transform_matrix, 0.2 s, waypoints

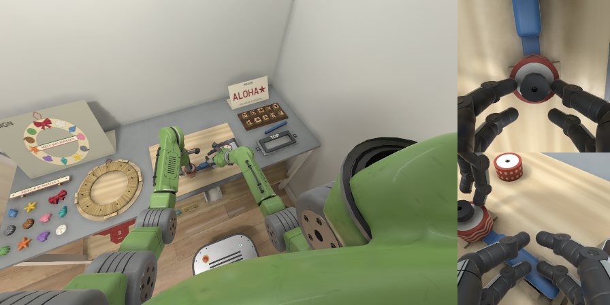R 545 -80 62, 55 47 -69, 66 -76 1, 5, tips 18 -11 146, 18 10 147, -18 10 146, -18 -10 146. L 533 53 63, 0 0 -100, -100 8 0, 35, tips 19 25 147, 18 -25 147, -18 -25 147, -18 25 147. Base. Camera 97 -23 832, 50 -17 -85, -33 -94 0
right matrix: 0.520 0.655 0.548 0.545 0.456 -0.756 0.470 -0.080 0.722 0.005 -0.692 0.062; gripper: 0.005; thumb: 0.018 -0.011 0.146; index: 0.018 0.010 0.147; middle: -0.018 0.010 0.146; ring: -0.018 -0.010 0.146
left matrix: -0.080 -0.997 0.003 0.533 -0.997 0.080 0.000 0.053 -0.001 -0.003 -1.000 0.063; gripper: 0.035; thumb: 0.019 0.025 0.147; index: 0.018 -0.025 0.147; middle: -0.018 -0.025 0.147; ring: -0.018 0.025 0.147
base: 0.000 0.000 0.000

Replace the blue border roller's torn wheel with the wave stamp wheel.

right matrix: 0.523 0.656 0.544 0.544 0.457 -0.755 0.470 -0.080 0.719 0.003 -0.695 0.058; gripper: 0.006; thumb: 0.018 -0.011 0.147; index: 0.018 0.011 0.147; middle: -0.018 0.015 0.148; ring: -0.018 -0.013 0.147
left matrix: -0.086 -0.996 0.002 0.533 -0.996 0.086 0.000 0.053 -0.001 -0.002 -1.000 0.063; gripper: 0.029; thumb: 0.019 0.021 0.147; index: 0.018 -0.021 0.147; middle: -0.018 -0.021 0.147; ring: -0.018 0.020 0.147
